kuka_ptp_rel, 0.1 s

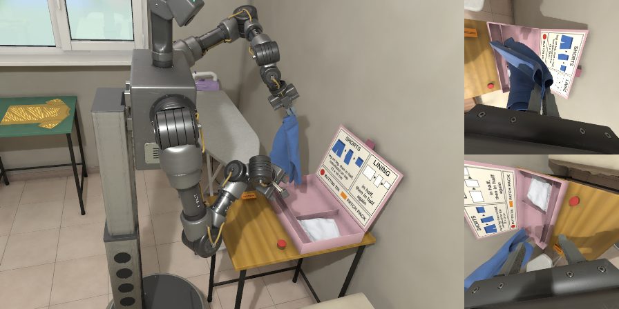R joints 8 7 -32 136 59 -101 -144, 453 -130 300, 55 39 -74, -61 -42 -67, 67. L joints 117 19 -108 117 -70 -18 91, 576 115 482, 59 -8 -80, 80 -8 60, 6. Torso joints 945. Base. Camera 4 -1035 1049, 23 82 -53, 97 -22 9

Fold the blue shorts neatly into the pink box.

R: PTP_REL {A1 -0.05, A2 -0.02, A3 0.05, A4 0.01, A5 0.08, A6 0.01, A7 -0.13}
L: PTP_REL {A1 0.90, A2 -2.00, A3 -1.91, A4 -0.98, A5 0.03, A6 0.89, A7 3.66}
L: GRIP(3.7)
